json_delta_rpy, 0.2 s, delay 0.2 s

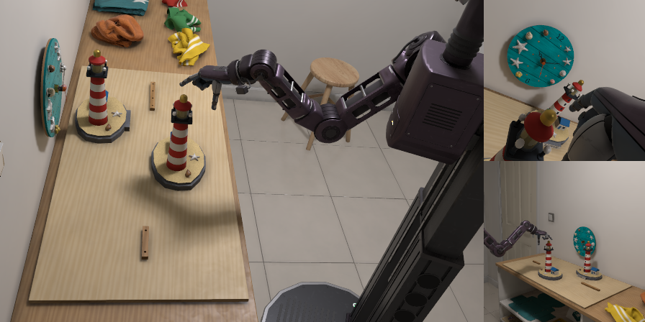R 610 -30 284, 33 4 -94, 94 -10 32, 63, tips 13 -11 103, 12 94 101, 5 37 63, -9 34 56, -18 32 50. Base. Camera 334 1066 1032, 9 -76 -64, -95 -25 17

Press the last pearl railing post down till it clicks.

{"arm": {"position": {"x": -0.2, "y": -0.3, "z": 3.7}, "grip": 0.75}}
